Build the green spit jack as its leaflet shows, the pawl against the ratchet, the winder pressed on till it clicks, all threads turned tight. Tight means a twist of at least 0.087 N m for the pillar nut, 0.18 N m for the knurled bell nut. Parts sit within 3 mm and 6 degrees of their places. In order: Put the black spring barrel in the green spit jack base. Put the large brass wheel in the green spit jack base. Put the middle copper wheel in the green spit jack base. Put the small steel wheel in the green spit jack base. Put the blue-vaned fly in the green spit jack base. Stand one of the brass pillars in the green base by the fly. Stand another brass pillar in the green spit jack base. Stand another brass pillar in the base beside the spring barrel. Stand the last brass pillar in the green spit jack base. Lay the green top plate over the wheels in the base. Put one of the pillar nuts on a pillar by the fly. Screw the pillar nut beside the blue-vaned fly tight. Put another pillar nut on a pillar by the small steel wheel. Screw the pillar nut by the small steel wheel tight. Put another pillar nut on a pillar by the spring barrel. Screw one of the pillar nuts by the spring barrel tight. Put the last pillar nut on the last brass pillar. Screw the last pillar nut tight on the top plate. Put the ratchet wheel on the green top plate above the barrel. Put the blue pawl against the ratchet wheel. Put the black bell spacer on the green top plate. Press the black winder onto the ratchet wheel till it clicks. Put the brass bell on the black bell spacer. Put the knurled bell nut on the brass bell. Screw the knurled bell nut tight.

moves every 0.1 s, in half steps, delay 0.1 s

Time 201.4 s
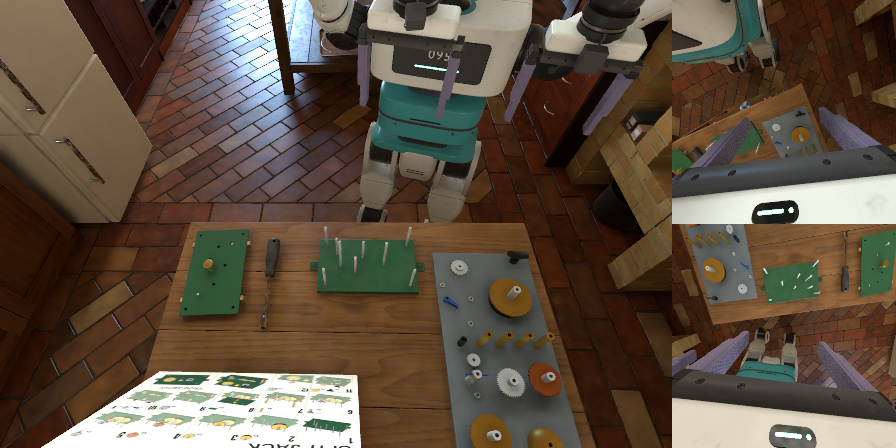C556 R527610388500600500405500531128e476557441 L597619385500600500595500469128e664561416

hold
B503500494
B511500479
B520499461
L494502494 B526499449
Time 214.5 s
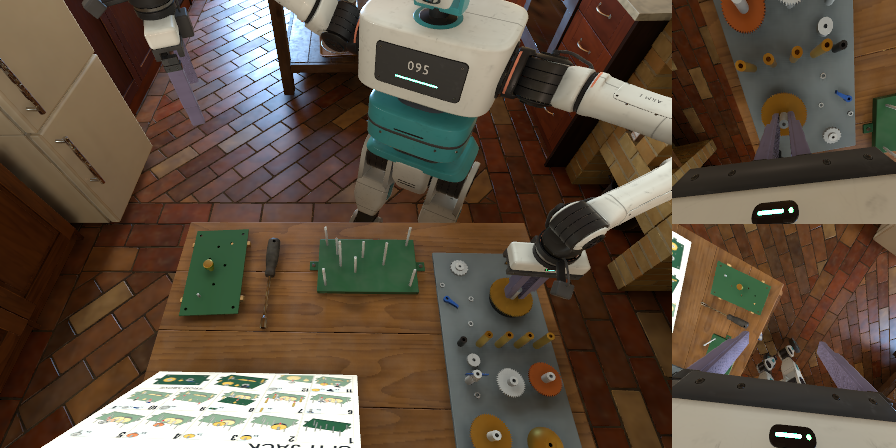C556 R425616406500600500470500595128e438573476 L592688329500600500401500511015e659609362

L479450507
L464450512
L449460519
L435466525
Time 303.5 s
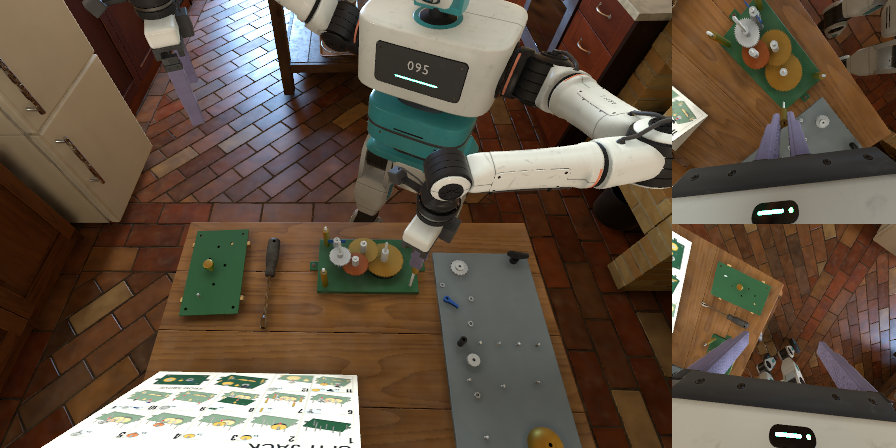C556 R425616406500600500470500595128e438573476 L538669339500600500558500581013e613597344

L500548500
L500576500
L501572499
L501556501
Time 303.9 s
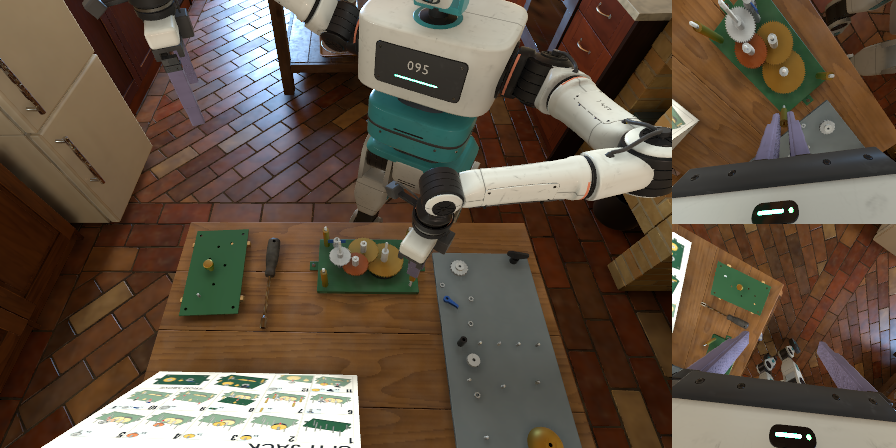C556 R425616406500600500470500595128e438573476 L538682339500600501559499581013e612602343

L500536500
L500522500500500500510
L500510500500500500509
hold
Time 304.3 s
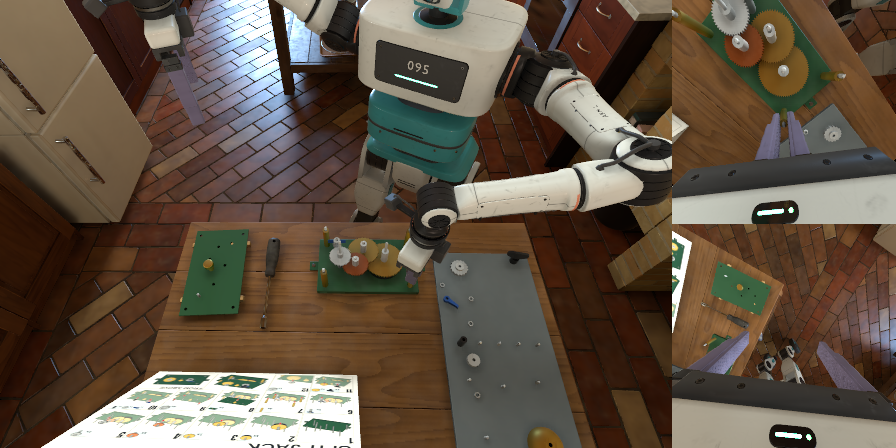C556 R425616406500600500470500595128e438573476 L538688340500600500559500581013e612605342

hold
hold
hold
R500498500 L500498500
R500492497500502500500 L500490500
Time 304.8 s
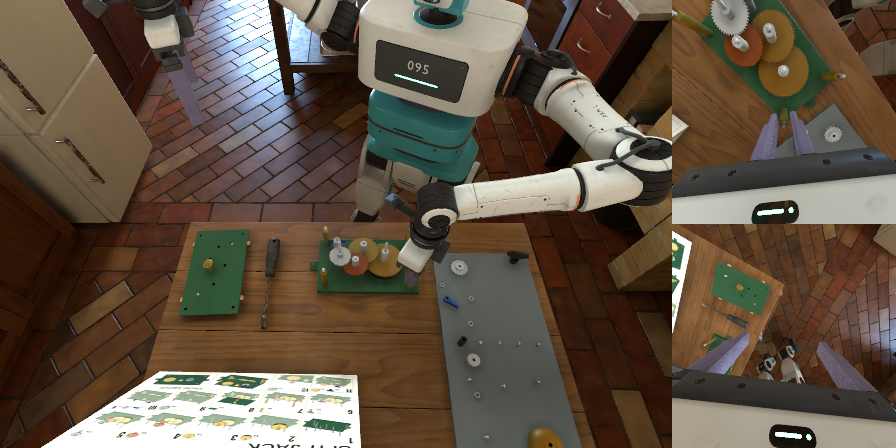C556 R425616406500600500470500595128e438573476 L538687340500600500559500581022e612605342

R500486494500506500460 L500476500
R499500487500512500460 L501454499
R496518482500518500460e504496487 L503436494e507468507
R495534474500526500500e503498483 L509428477500504500500e511466509
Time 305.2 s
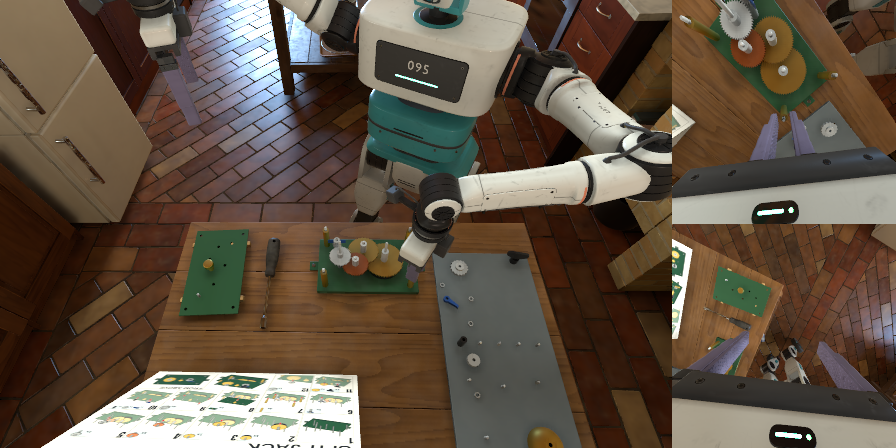C556 R425615404500600500477500597128e438572474 L538680339500600500559500581022e613603343

R496540467499532499460 L519432456500506500497
R495544463499536499460 L528464434500508500500
R493544462499536499460 L535502418501512499500
R495544463499536499460e492516472 L538526413500512497500
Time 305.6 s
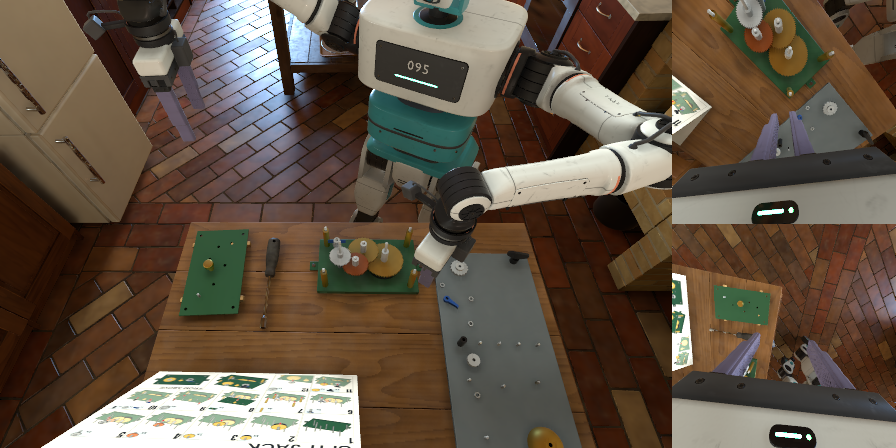C556 R424626396501600500505500600071e438573468 L544670326500600501564500577019e617599344

R495544463499536499469e491520470 L539534411499512499500
R495544463500534500500e491522470 L538536413499512501500
R495544463500534500500e491526470 L538538413499512501500
R495544463499536499500 L538538413497512500500
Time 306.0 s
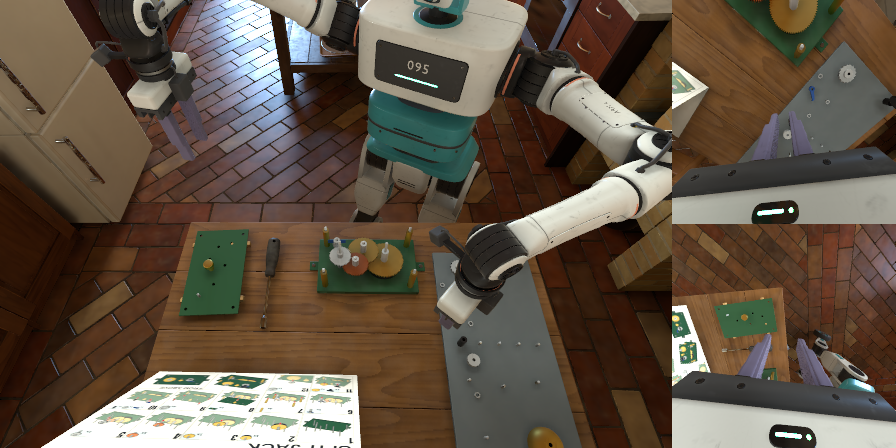C556 R423635388502600500532500595048e436578461 L553677306500600501571500571019e618605343

R495544463499536499500 L538538413497512500500
R493544465497536500500 L537534414499512499500
R495544463497536500500e493528473 L535534418499512499500
R495544463499536499500 L528530434497510500500
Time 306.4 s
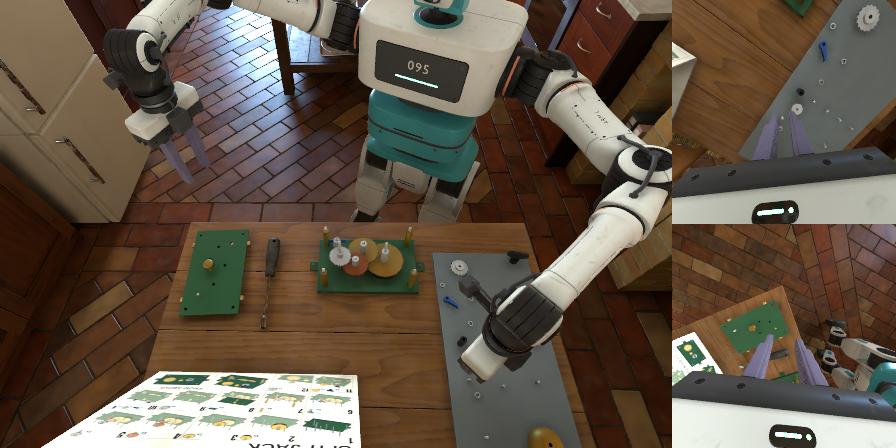C556 R422645380502600498557500582040e436583454 L561685288500600501577499564019e612611341

R495546463499534499500 L521526449497506500500
R495544463497534500500 L512528469497504500500
R493544465499536501500 L506532486
R493544465500536500500 L500522494
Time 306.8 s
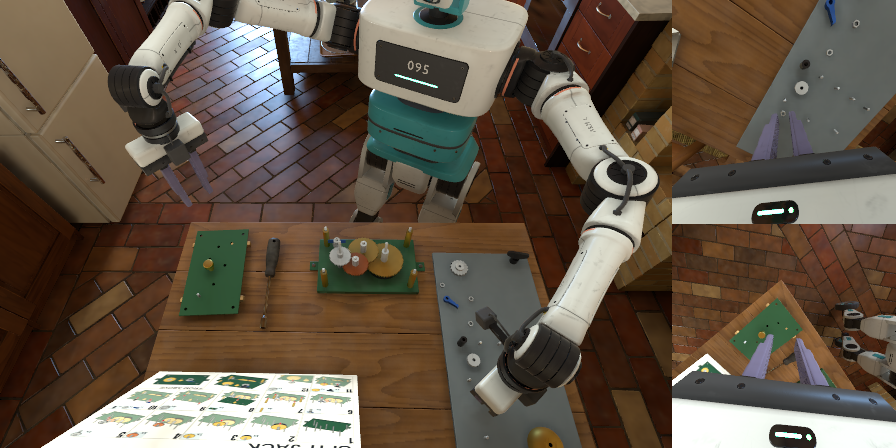C556 R420655371502600497578500563040e437588446 L565692280500600500579500561019e608616341

R493544462497534500500 L499512499
R493544462497534500500e505532468
R493544465497536500500e503536466
R493544465497536500500 L500500500
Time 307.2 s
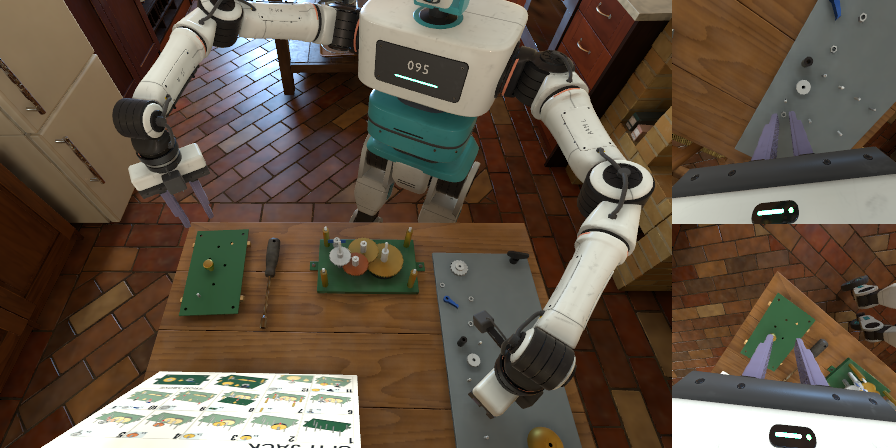C556 R419665363502600496592500540040e439595438 L565693280500600500579500561019e608616341

R493542465499536501500
R495542463499534501500
R495542463497532500500
R493538470497528500500
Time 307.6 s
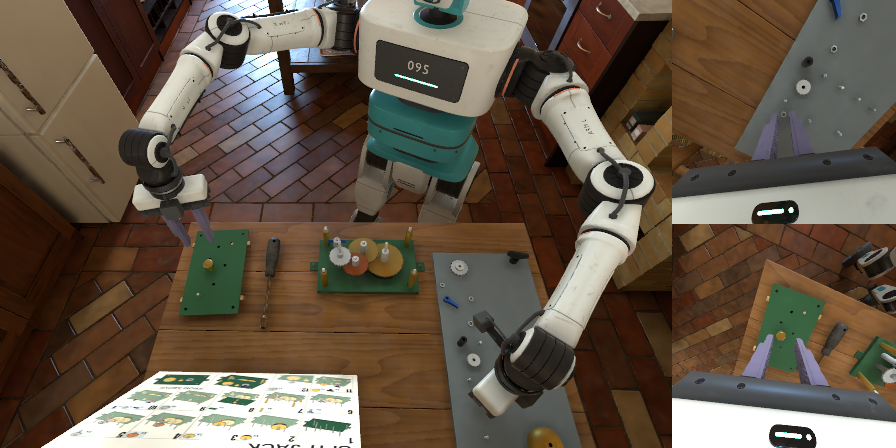C556 R418675355501600494599500514040e443602430 L565694280500600500579500561019e608616341

R495534477499522501500 L500500500
R497532486499514501500
R499532493500506500500
R499524499
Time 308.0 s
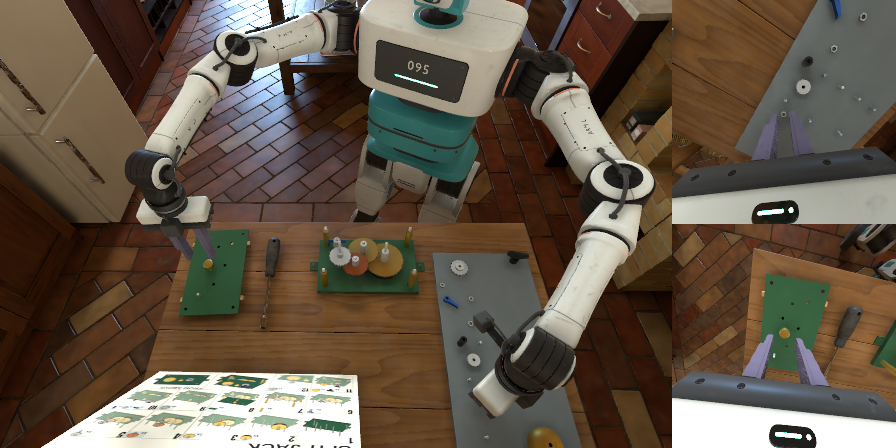C556 R417682352500600494600500502040e445607425 L565694280500600500579500561019e608616341

R501514499
hold
R500500500
hold
hold
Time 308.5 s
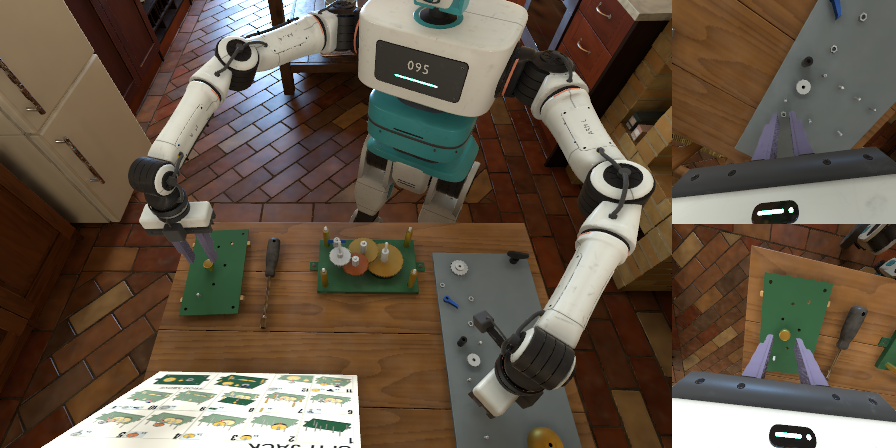C556 R417684352500600494600500502040e445608425 L565694280500600500579500561019e608616341

R500510500
R500522500
R501536501
R501542501
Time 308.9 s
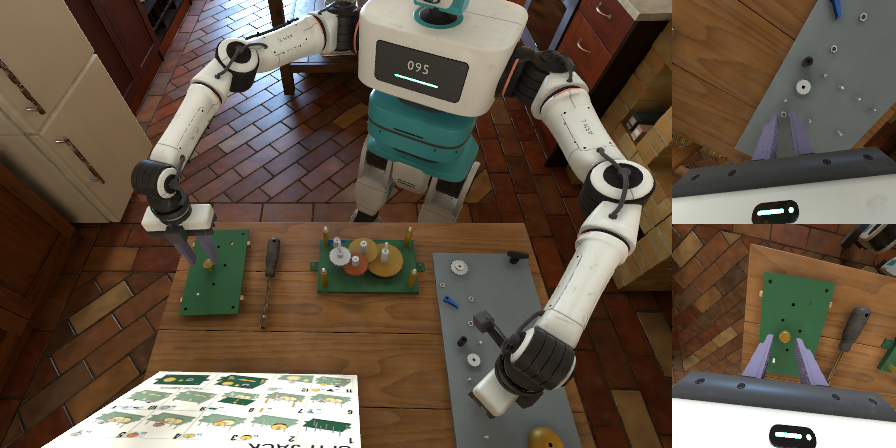C556 R417689352500600494600500502040e445610425 L565694280500600500579500561019e608616341

R500538500
R501528499
R501514499
hold
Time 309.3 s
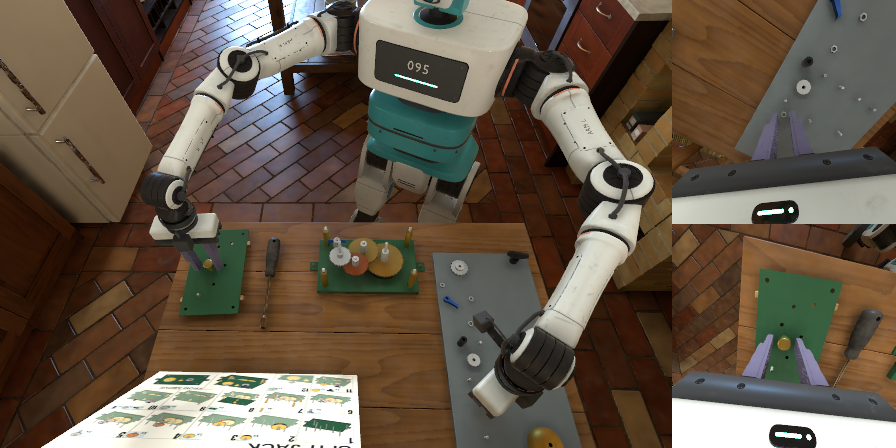C556 R418695352500600494600500502040e445613424 L565694280500600500579500561019e608616341

hold
R500500500500500500460
hold
hold
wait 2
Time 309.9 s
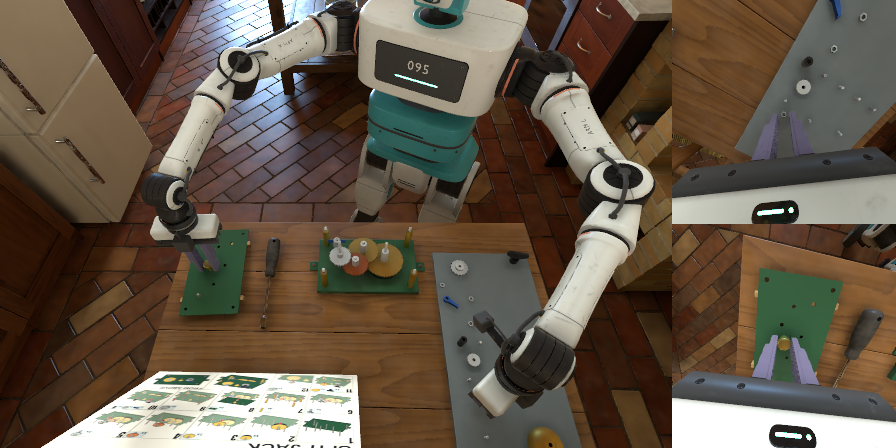C556 R418695352500600494600500502023e445613424 L565694280500600500579500561019e608616341

hold
R499498501
R500488500
R500474500
R506448500500498500500
R514424500500494500500
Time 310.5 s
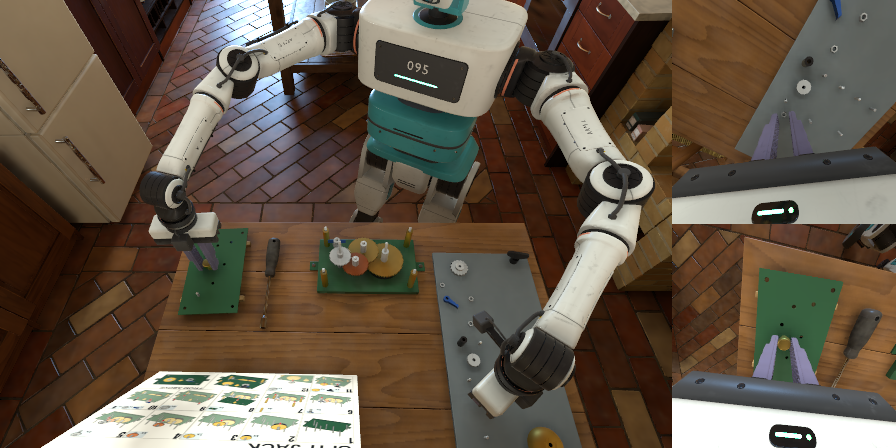C556 R417693352500600494600500502023e445612425 L564694280500600500579500561019e608616341

R533414499500486500500
R552416499500476500500
R566434500499470499500e500446517
R575456500500466497500
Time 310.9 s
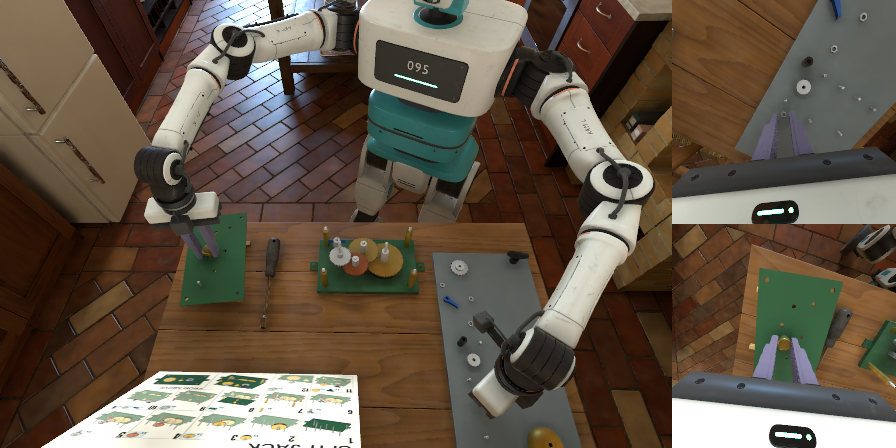C556 R426674352500600494599501517023e444598429 L565694280500600500579500561019e608616341

R578468500501466499500
R582470498500464500500
R582470498500464500500
R579470498501464499500
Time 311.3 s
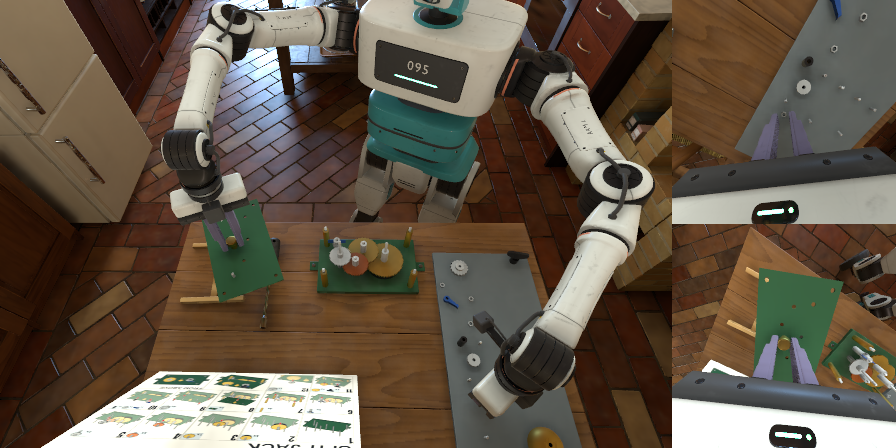C556 R444667352501600494590501543023e446592430 L565694280500600500579500561019e608616341

R579472498500464497500
R578472500499466499500
R579472501500466500500
R581470500501464499500
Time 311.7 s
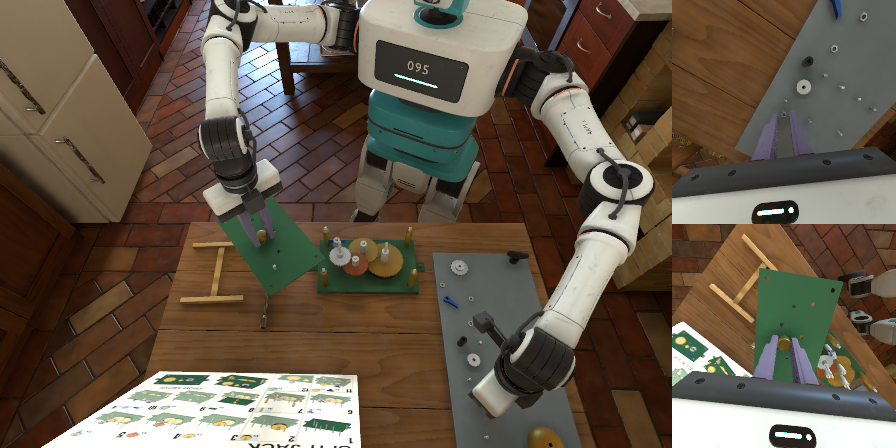C556 R461661351503600495576501565023e449588429 L564694280500600500579500561019e608616341

R579470498501464499500e529480483
R579472498500464500500
R578472500500464500500
R578472500501464499500
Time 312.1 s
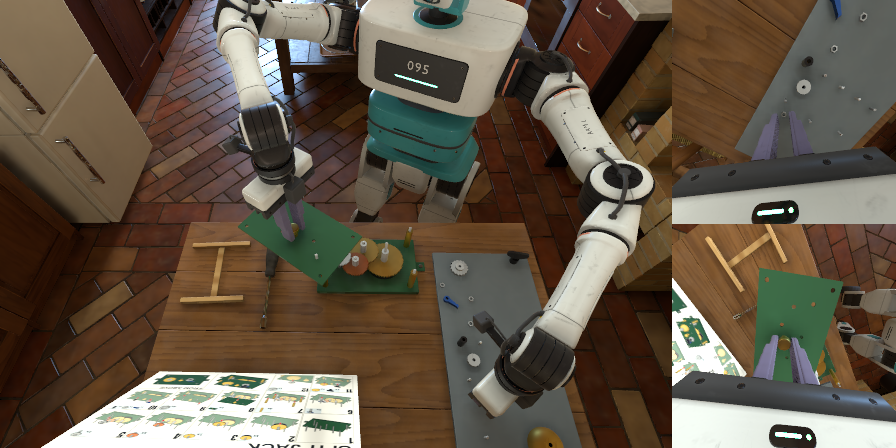C556 R477656351504600496557501582023e454585426 L565694280500600500579500561019e608616341

R578472500501466499500
R581472500500466500500
R579470498499464499500
R575476500500466500500
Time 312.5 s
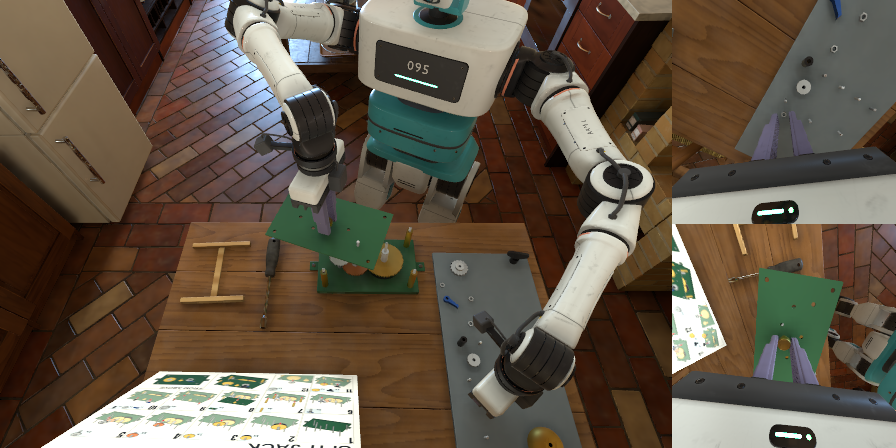C556 R494650351505600498533500594023e461583422 L565694280500600500579500561019e608616341

R572496500500468500500
R566520500501470499500
R545550501501480499500e517516483
R523570500499490499500
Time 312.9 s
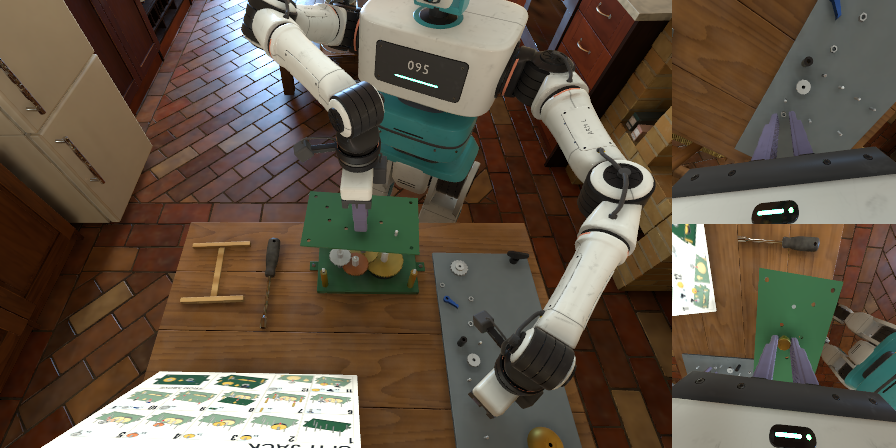C556 R512651351505600500506500600023e470584416 L565694280500600500579500561019e608616341

R507564502
R500542500
R500522500
R500510500
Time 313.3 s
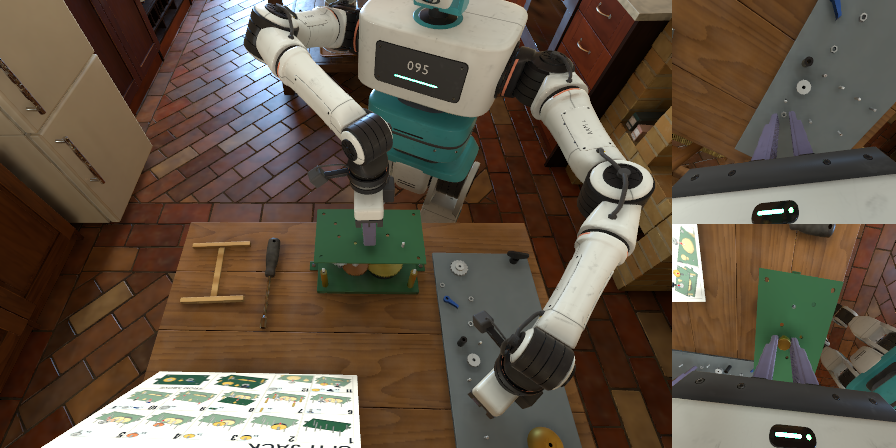C556 R513663351506600499503501600023e468589414 L564694280500600500579500561019e608616341

R500502500
R500500500
hold
hold
